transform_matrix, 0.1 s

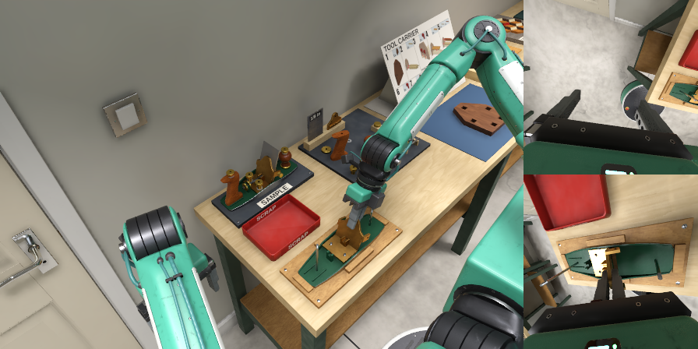R 430 57 93, 3 35 -94, -6 -93 -35, 6. L 463 528 259, 0 0 -100, 0 -100 0, 110. Base. Camera 90 627 894, 56 -46 -69, -69 -72 -9
right matrix: 0.998 -0.063 0.026 0.430 -0.068 -0.935 0.348 0.057 0.002 -0.349 -0.937 0.093; gripper: 0.006
left matrix: 1.000 0.001 -0.002 0.463 0.001 -1.000 -0.001 0.528 -0.002 0.001 -1.000 0.259; gripper: 0.110
base: 0.000 0.000 0.000

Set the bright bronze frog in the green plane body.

right matrix: 0.998 -0.064 0.024 0.429 -0.069 -0.936 0.346 0.056 0.001 -0.347 -0.938 0.087; gripper: 0.000
left matrix: 1.000 0.001 -0.001 0.463 0.001 -1.000 0.000 0.527 -0.001 0.000 -1.000 0.260
